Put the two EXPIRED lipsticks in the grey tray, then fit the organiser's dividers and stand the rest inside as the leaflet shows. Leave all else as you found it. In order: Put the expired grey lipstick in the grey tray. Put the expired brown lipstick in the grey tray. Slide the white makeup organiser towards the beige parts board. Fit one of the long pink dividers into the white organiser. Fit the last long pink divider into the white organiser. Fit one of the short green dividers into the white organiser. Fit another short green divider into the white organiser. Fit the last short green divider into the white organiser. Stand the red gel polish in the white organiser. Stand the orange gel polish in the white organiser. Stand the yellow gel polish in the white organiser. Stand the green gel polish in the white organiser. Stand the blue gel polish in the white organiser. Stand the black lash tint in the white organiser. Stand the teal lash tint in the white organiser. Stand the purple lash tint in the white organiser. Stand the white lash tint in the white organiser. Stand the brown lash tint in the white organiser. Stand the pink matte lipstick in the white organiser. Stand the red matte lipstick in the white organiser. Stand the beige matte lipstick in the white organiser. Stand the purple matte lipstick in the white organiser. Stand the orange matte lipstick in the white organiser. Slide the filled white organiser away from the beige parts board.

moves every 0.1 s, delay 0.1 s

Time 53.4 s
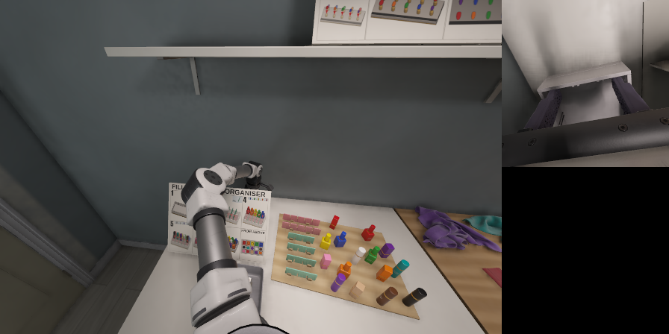C535 R504670405499600501488500401073e471572330

R534500494
R534500494
R534500495
R530500496e518498504
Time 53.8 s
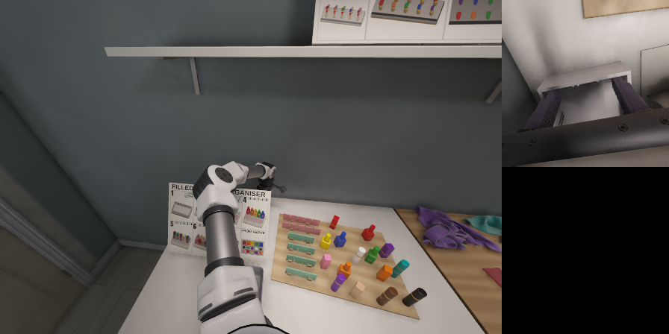C535 R519670402499600501488500401073e478571332

R523500496e516497504
R514500497e509500503
R507500499
hold
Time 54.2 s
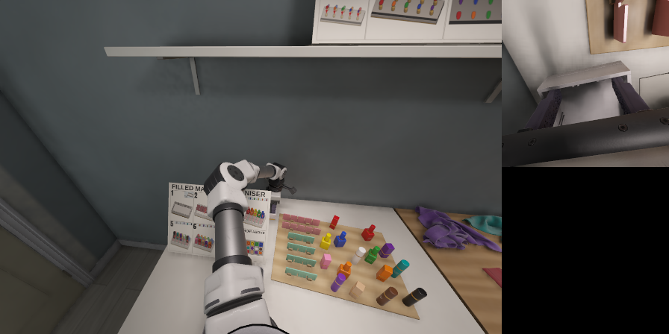C535 R529669401499600500488500401073e484570334

hold
hold
R499492500499500500460
R497483500499500500460
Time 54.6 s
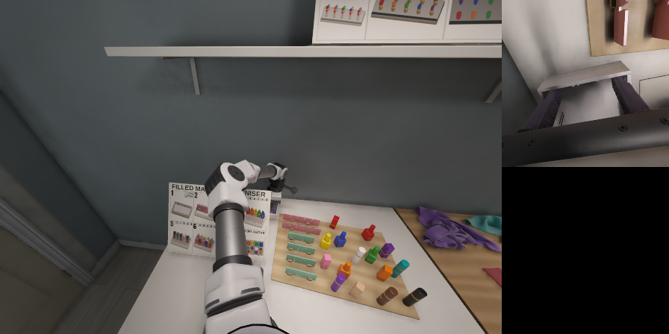C535 R530669401499600501488500401073e484570334

R496474501500500500460
R498469499
R502459498500501500460
R507452495500502500471e493479494
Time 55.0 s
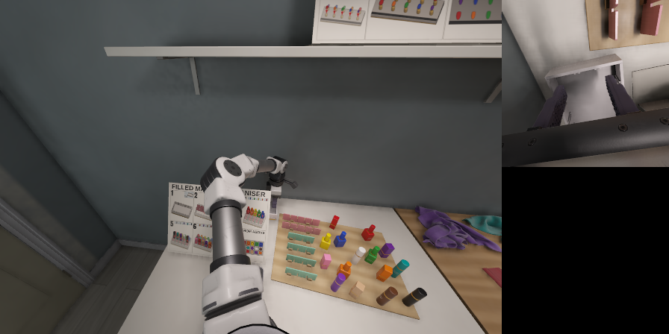C535 R529659401500600500488500401050e482564332

R520461485500503500500
R532476475499503500500
R538490466499504500500e505489498
R537498460499504500500e501496499
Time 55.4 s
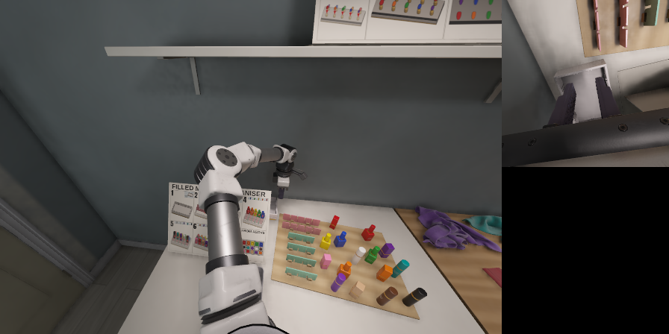C535 R537643395500600500484500401023e482555330

R534503457499504500500e502496499
R532507457500504500500e507495500
R528521463500504500500
R520533473499503500500
